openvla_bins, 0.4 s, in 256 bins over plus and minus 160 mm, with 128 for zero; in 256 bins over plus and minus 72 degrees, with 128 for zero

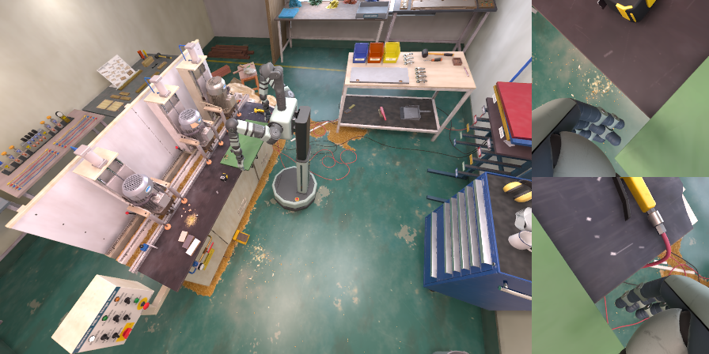R 5 -581 2103, -3 87 48, 27 -46 85, 66, tips 13 4 106, 17 79 106, 4 86 105, -10 88 102. L -201 -114 1838, 31 -2 95, 21 -97 -9, 75, tips 13 11 103, 18 -82 106, 4 -71 106, -10 -87 103. Base. Camera 1515, -15 -53 -83

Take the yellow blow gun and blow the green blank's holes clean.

102 101 148 141 87 81 226 128 121 127 128 131 127 128 125 128 128 124 128 113 126 119 149 122 114 255 128 128 128 128 127 127 128 122 127 128 128 128 128 128 128
